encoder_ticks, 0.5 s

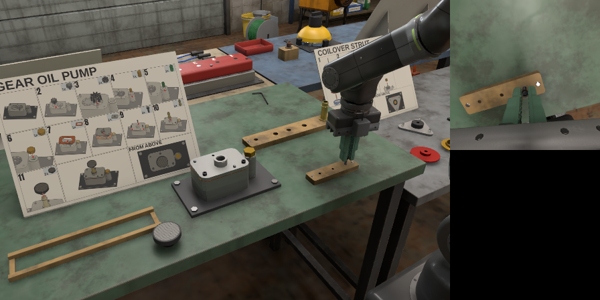R joints -4 18 108 0 54 21, 411 -38 882, 0 0 -100, -28 -96 0, 9. Torso joints 352. Camera -122 593 1401, 74 -40 -54, -49 -87 -3
1997,2250,3277,2046,2665,2284,9,352

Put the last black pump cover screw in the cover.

1910,2220,3190,2052,2779,2006,0,352
